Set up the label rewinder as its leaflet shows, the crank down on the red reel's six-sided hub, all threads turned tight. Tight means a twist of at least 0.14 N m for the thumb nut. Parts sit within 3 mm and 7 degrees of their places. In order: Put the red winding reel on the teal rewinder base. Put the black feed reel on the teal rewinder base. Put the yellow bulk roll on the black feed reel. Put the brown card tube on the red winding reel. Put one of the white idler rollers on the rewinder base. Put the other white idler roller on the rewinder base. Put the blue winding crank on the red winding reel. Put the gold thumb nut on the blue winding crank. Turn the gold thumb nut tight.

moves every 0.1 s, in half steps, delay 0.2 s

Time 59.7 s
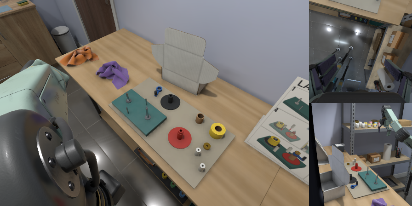C551 R478581250500600500584500446120e429562313

hold
B504498500
B514492500
B528484500
B540477500
B548472500
B550471500
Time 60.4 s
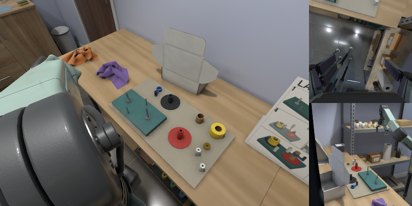C551 R485581254500600500584500446120e434562316

B550471500
B542476500
B532482500
B518489500
hold
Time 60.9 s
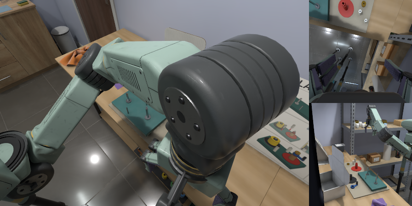C551 R511582267500600500584500446120e460562329

hold
hold
hold
hold
hold
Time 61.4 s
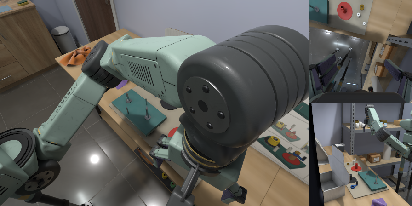C551 R513581268500600500584500446120e464562331

R500508514500500500460
R503520531500500500460
R506538554500500500460
R509552568500500500460
R511560578500500500460
